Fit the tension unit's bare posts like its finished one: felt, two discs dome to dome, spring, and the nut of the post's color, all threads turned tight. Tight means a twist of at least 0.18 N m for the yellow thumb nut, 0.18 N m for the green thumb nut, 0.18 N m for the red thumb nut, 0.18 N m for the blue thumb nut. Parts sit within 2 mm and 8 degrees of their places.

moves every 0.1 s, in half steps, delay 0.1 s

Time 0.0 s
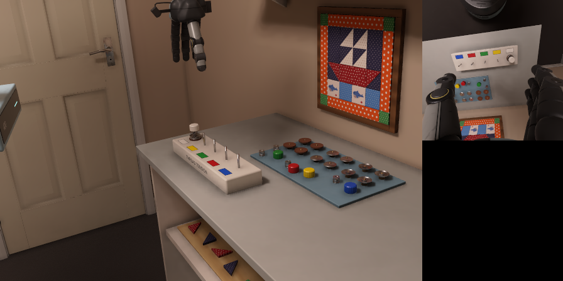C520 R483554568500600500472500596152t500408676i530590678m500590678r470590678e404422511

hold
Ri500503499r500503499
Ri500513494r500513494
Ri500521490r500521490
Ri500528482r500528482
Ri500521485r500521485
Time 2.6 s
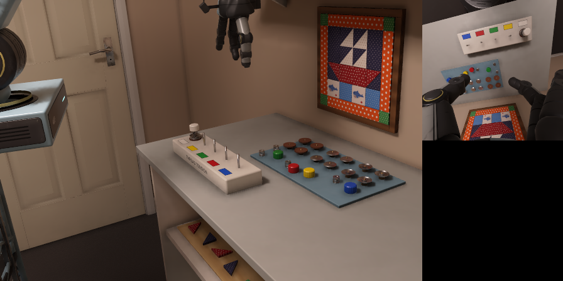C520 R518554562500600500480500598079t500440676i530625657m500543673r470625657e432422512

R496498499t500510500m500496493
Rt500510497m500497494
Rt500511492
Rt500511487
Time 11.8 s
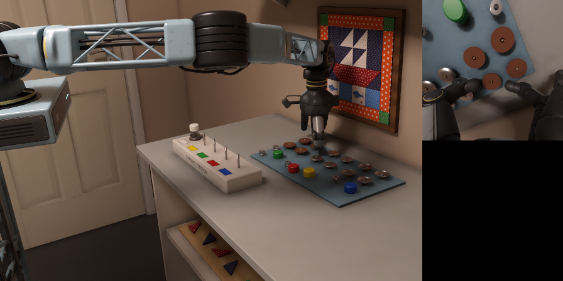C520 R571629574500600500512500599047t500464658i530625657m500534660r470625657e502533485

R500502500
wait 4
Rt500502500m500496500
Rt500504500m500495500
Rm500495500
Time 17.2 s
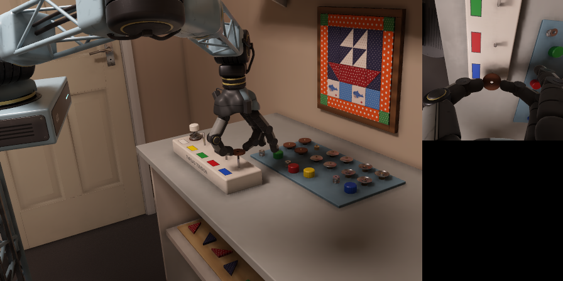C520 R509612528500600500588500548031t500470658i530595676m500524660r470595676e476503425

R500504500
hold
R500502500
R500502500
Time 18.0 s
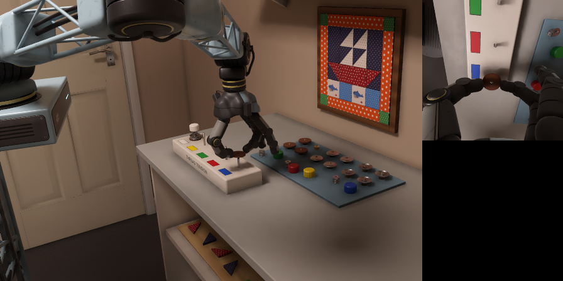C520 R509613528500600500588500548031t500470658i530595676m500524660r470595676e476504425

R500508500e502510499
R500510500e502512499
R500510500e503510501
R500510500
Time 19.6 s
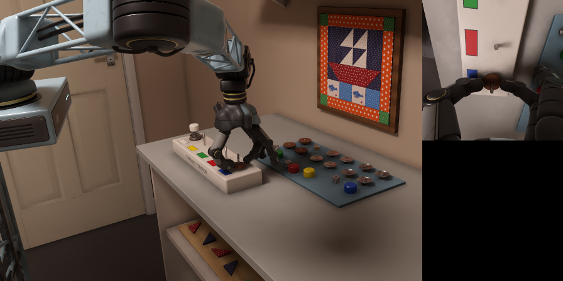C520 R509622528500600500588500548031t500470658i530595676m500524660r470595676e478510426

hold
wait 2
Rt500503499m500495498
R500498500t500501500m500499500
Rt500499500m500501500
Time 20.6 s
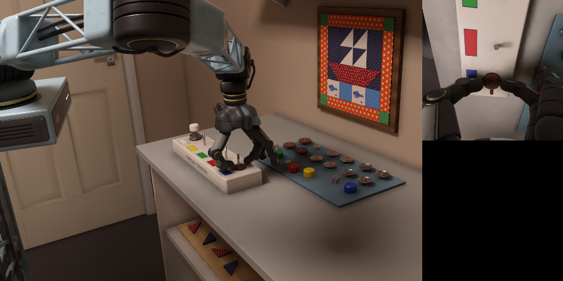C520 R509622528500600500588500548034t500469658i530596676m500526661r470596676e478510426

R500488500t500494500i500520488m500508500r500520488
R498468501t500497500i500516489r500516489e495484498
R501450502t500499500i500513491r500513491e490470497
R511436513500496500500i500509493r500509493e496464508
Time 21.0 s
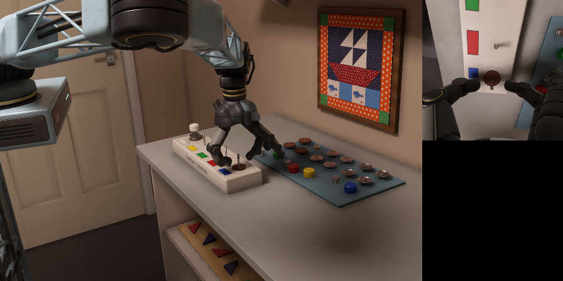C520 R509616528500600500588500548047t500464658i530618662m500534661r470618662e477506425

R523432530500490500500i500506495r500506495e508470523
R546448558500478500500e531488551
R566470583500466500500e551508577
R577490598498454501500i500501499r500501499e561524593
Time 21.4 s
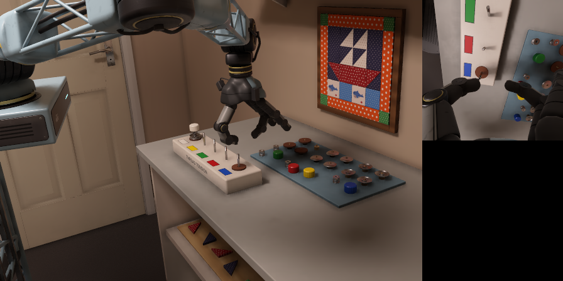C520 R518605539500600500580500561047t500464658i530624657m500534661r470624657e482503435

R581500601500446500500e559530600
R580508599499444498500e553534600
R579514597501444497500e547536602
R577526596501448497500e542542600
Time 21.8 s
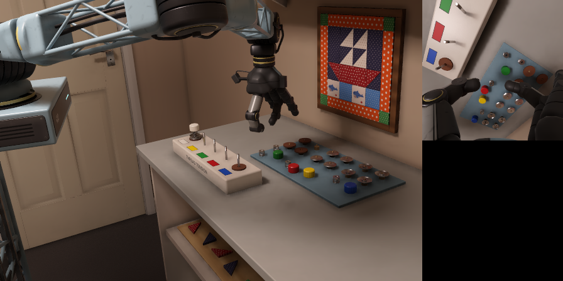C520 R535606560499600500550501587047t500464658i530625657m500534661r470625657e494510456

R572534589501454497500e537550597
R560542572501466497500
R545546554501476497500
R532542535501486496500
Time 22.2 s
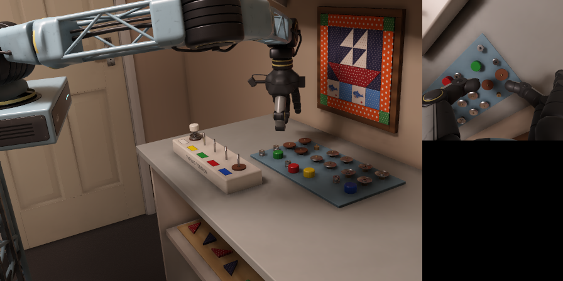C520 R548614576498600500525501597047t500464658i530625657m500534661r470625657e500520475

R521536524501492496500
R513528512e503520514
R505520507e502518506
R503512501
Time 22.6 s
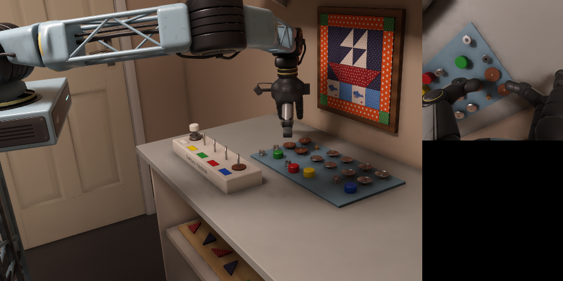C520 R551620580500600500521500598047t500464658i530625657m500534661r470625657e501524479

R502504499
R499506498500500500500
hold
hold
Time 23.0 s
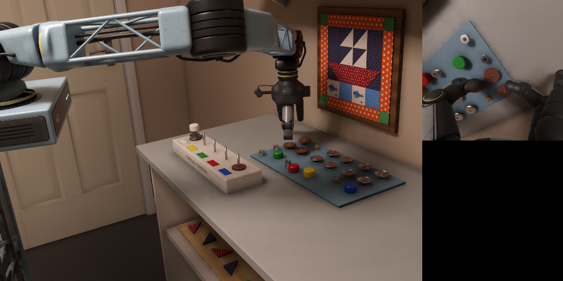C520 R551621580500600500521500598047t500464658i530625657m500534661r470625657e501525480

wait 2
R500516500
R500530500
R499534498
R500526500
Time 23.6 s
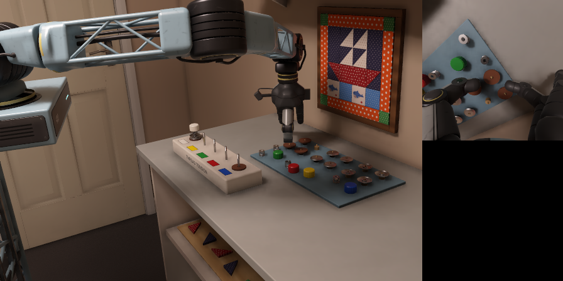C520 R551625580500600500521500598047t500464658i530625657m500534661r470625657e502527480

R500518500
R500514500
R498510501e501516496
hold
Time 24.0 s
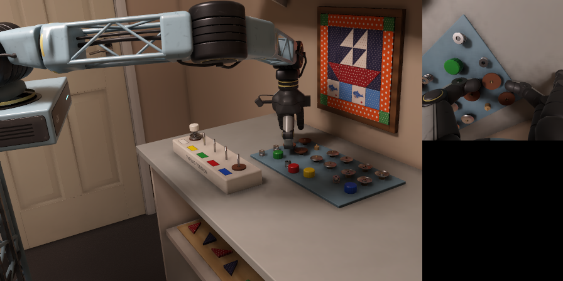C520 R551629580500600500521500598047t500464658i530625657m500534661r470625657e502529480

R500504500
hold
hold
hold
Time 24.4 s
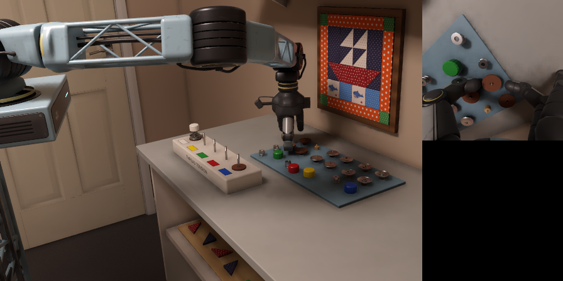C520 R551630580500600500521500598047t500464658i530625657m500534661r470625657e502530480

R500498500
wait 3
Rt500502500m500497500
Rt500504500m500496500
hold
Rm500495500
Rt500505500m500494500
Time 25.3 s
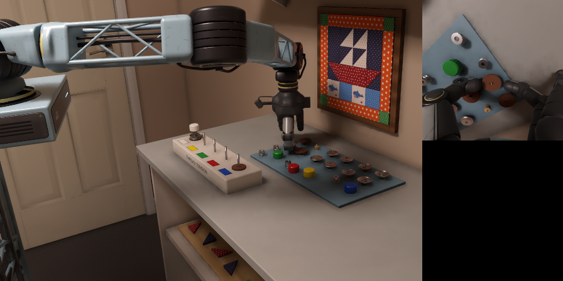C520 R551630580500600500521500598041t500467658i530625657m500531661r470625657e502530480

Rt500505500
Rt500505500m500494500
Rt500501500m500494500
Ri500499501m500497498r500499501
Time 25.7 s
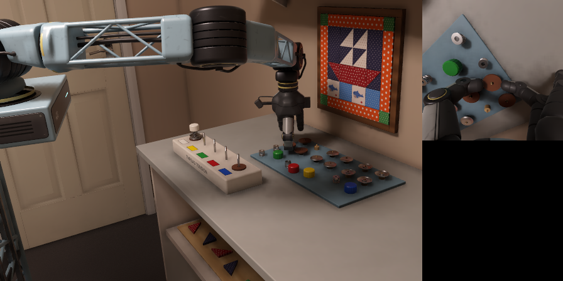C520 R551630580500600500521500598032t500470658i530625657m500526661r470625657e502530480

Rt500501498i500495504m500495497r500495504
R500500500t500502498i500493506r500493506
R499496498t500504498i500492506m500494498r500492506
R500492500i500492506m500495499r500492506
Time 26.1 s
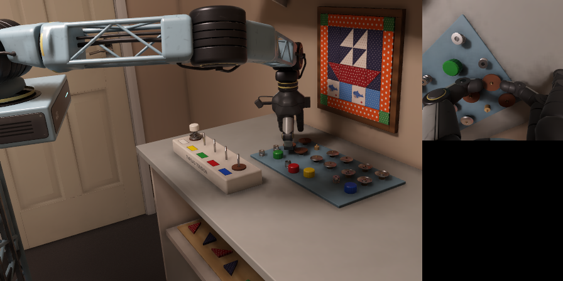C520 R551629580500600500521500598031t500470658i530620661m500524659r470620661e502529480

R500488500t500504499i500492506r500492506
R500476500t500505499i500492505m500493498r500492505
R497456499t500506498i500492505m500492497r500492505e497474491
R483434487500506500500i500492505r500492505e495464474
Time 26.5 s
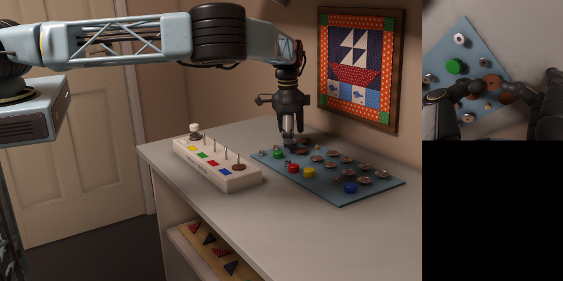C520 R551626580500600500521500598030t500470658i530610668m500524660r470610668e501526479

R457420469500514500500i500492505m500491496r500492505e488446449
R434418451500526500500i500492505r500492505e481434428
R415436439501540502500i500491504r500491504e474444416
R405452432501550502500e469446413
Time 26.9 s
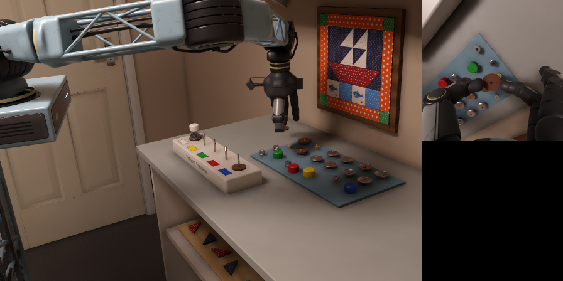C520 R541610572501600500534500594030t500470658i530601673m500524660r470601673e498514465

R400472428499558503500t500506497i500495502r500495502e467458414
R398486428499560503500e464464417
R398494428499560503500e461466421
R404502433501554504500e461474427
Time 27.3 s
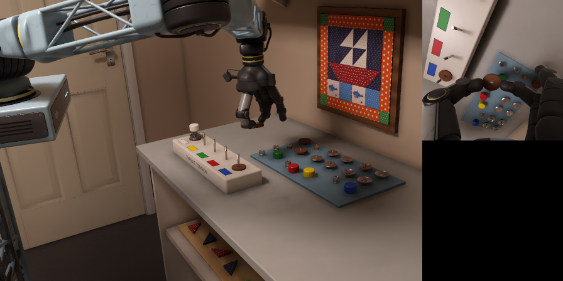C520 R520604558502600500569499572030t500470658i530595676m500524660r470595676e490505448

R418506442501542504500e466480442
R437514455499528503500e476492457
R455522469499516503500
R470524481499510503500
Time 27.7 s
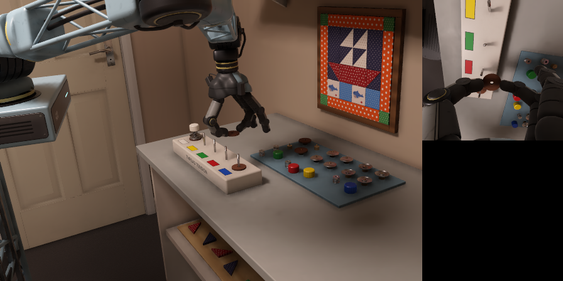C520 R504606547501600500586499551030t500471658i530595676m500524660r470595676e484502438

R485520488
R494514496
R499510498
R500506500
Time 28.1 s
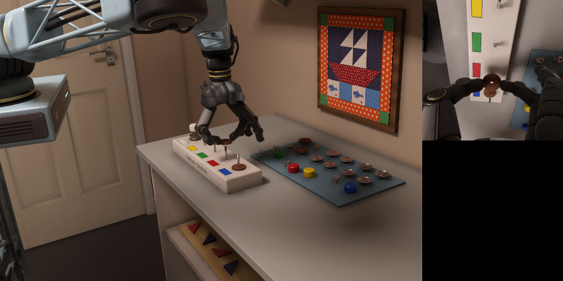C520 R501610544500600500588500548030t500471658i530595676m500524660r470595676e484503437

hold
hold
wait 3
R500502500
R500506500
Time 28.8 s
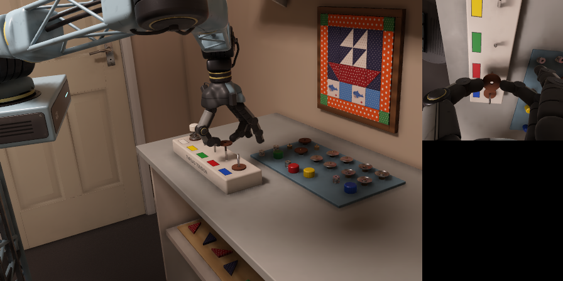C520 R501611544500600500588500548030t500471658i530595676m500524660r470595676e484504437

R498508501
R500508500
hold
R500502500
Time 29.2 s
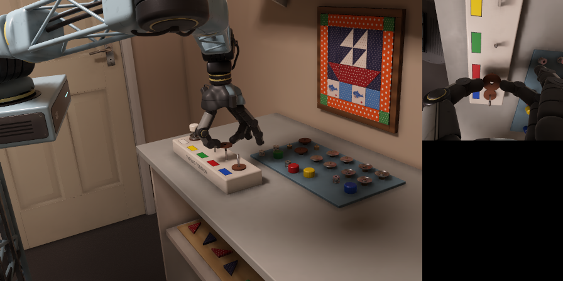C520 R501612544500600500588500548030t500471658i530595676m500524660r470595676e484504437

R501502502
R500504500e501510497
hold
R500502500
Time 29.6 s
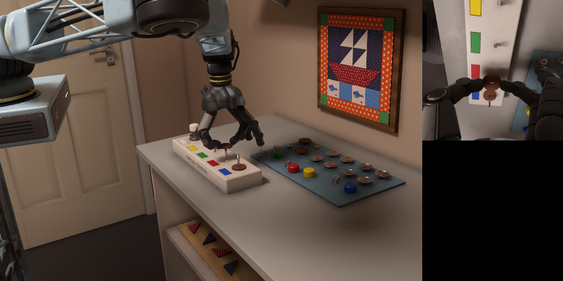C520 R501613545500600500588500548030t500471658i530595676m500524660r470595676e485506437

R498502501
R498504501
R500504500
R500508500
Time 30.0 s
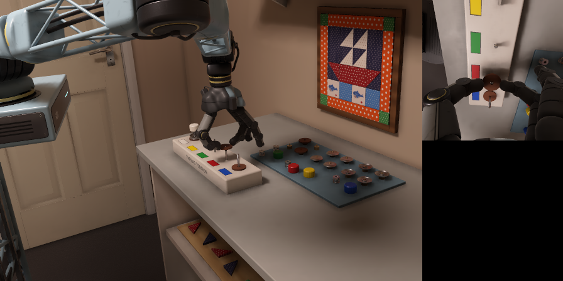C520 R501613545500600500588500548030t500471658i530595676m500524660r470595676e485506437

R500510500
R500510500
R500510500
R500510500
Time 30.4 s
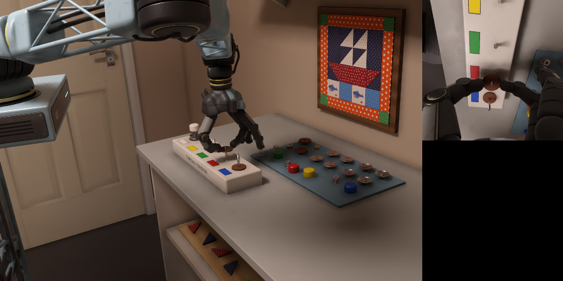C520 R501616545500600500588500548030t500471658i530595676m500524660r470595676e485507438

R500510500
R500510500
R500510500
R500510500
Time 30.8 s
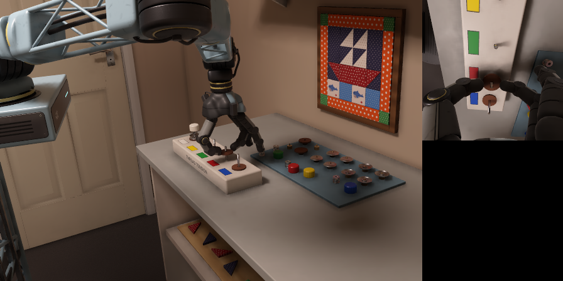C520 R501618545500600500588500548030t500471658i530595676m500524660r470595676e486508438

R498510501e501514497
R498510501
R500510500
R500510500
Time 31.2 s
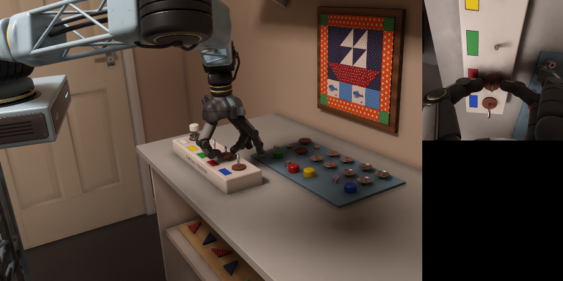C520 R501620545500600500588500548030t500471658i530595676m500524660r470595676e486510438

R500510500
R500510500
R500508500
hold
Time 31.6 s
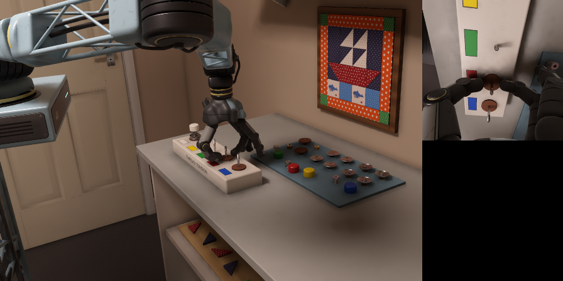C520 R501622545500600500588500548030t500471658i530595676m500524660r470595676e486511438

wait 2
R500498500t500503499m500495499
R500496500t500501500m500499500
Rt500499500m500501500
hold
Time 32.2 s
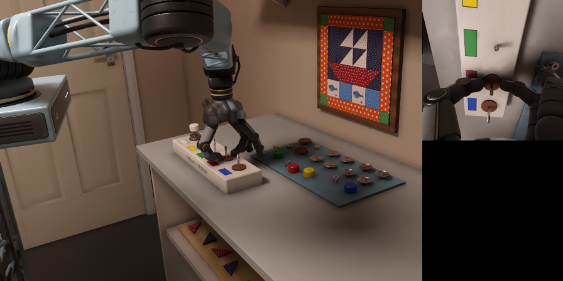C520 R501622545500600500588500548030t500471658i530595676m500524661r470595676e486511438

Rt500498500m500502500
Rt500496500i500511494m500505500r500511494
R500496500t500494500i500520489m500508500r500520489
R500488500t500494500i500520488m500508499r500520488
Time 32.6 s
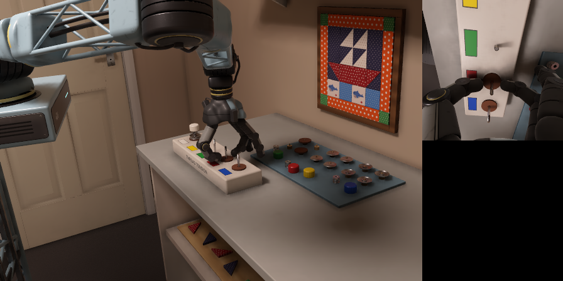C520 R501622545500600500588500548035t500468658i530599674m500527661r470599674e486510438

R500466500t500496500i500515490r500515490e494482496
R503444501i500512491r500512491e491472493
R517430513500494500500e494466502
R539432526500486500500i500506495r500506495e504468522
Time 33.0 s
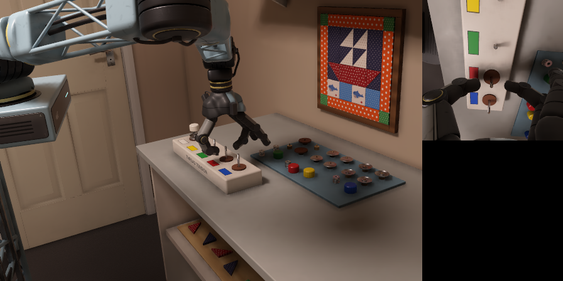C520 R502613545500600500587500548046t500464658i530620661m500534660r470620661e485505438

R573452548500472500500i500503497r500503497e521488548
R598474565500458500500e536516566
R609496574501446502500e543532580
R611506573500440500500e542534587
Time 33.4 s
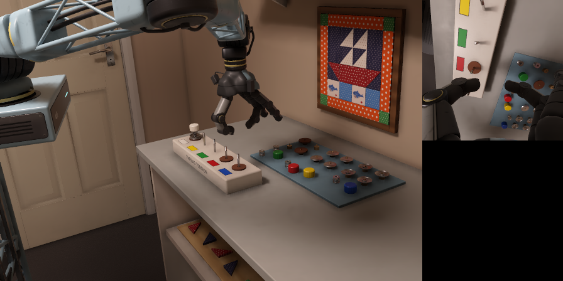C520 R518604556500600500573500568047t500463658i530624657m500534660r470624657e491506450

R608512572499436498500e539538590
R606520570501436497500e535546587
R606530570501438497500e530546591
R603540569501444496500e526548597
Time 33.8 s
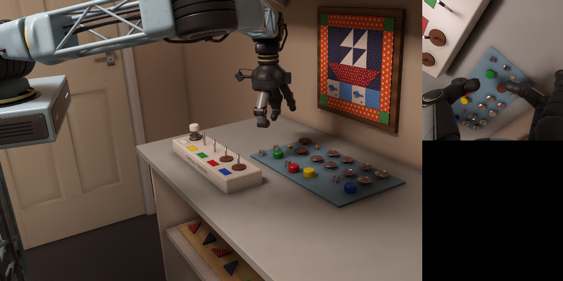C520 R541607571498600500535501594047t500463658i530624657m500534660r470624657e499515469

R592544563501454496500e522552592
R578540553501464496500e516546581
R560536536501476496500
R542532528501484496500
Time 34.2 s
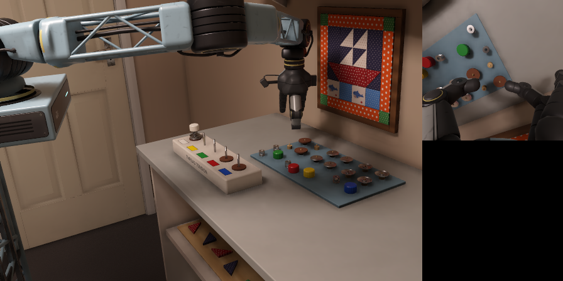C520 R559616583498600500504500600047t500463658i530624657m500534660r470624657e502525487

R528522518501492497500
R516518509501496497500
R510512503
R504506501
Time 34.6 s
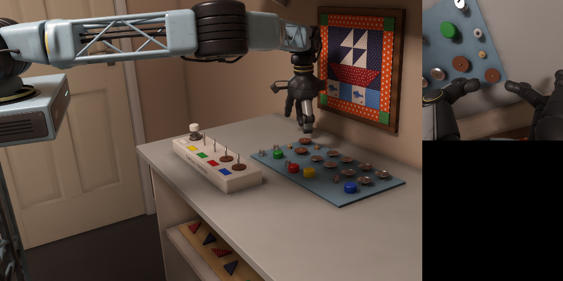C520 R564620586499600500498500600047t500463658i530624657m500534660r470624657e503528492

hold
R500502500
hold
hold
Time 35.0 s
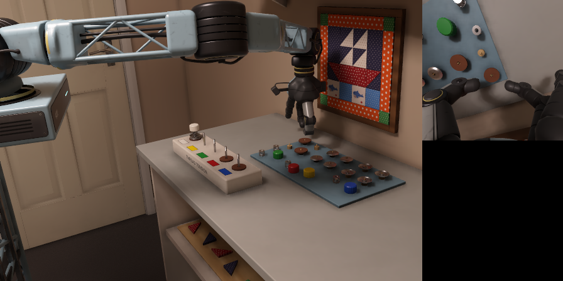C520 R565621587500600500498500600047t500463658i530624657m500534660r470624657e503528492

hold
R498516501e500516500
R498530501e501524504
R500536500e501522504
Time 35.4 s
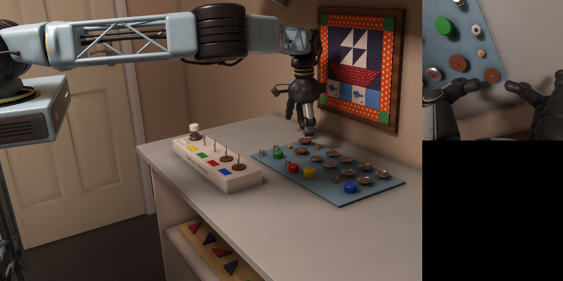C520 R564625587500600500498500600047t500463658i530624657m500534660r470624657e503531492

R502526499
R497520499
R500514500
R500510500
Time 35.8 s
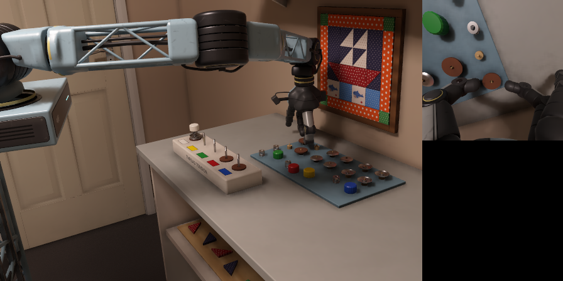C520 R565629586500600500499500600047t500463658i530624657m500534660r470624657e503532492

hold
hold
hold
R500500500
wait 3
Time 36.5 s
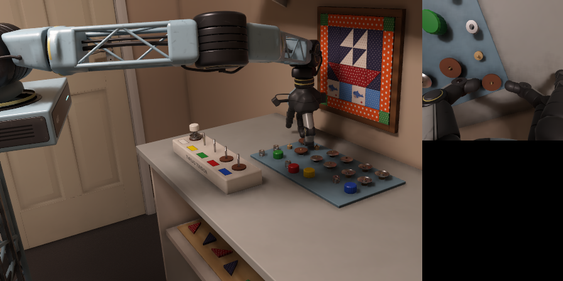C520 R565630587500600500498500600047t500464658i530624657m500534660r470624657e503533493

Rt500503500m500497500
Rt500504500m500495500
hold
Rt500503500m500495500
Rt500506500m500495500
Rm500495500
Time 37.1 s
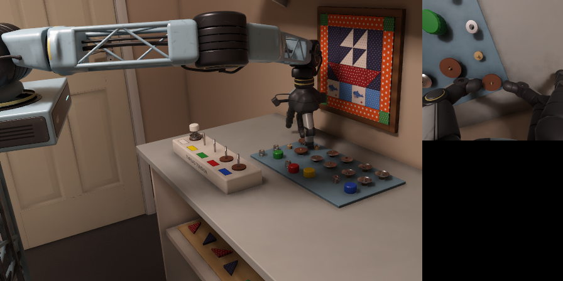C520 R565630587500600500498500600038t500467658i530624657m500528660r470624657e503533493

Rm500495500
Rt500499500m500499500
Rt500500499i500498502m500497499r500498502
Rt500501498i500496504m500495498r500496504
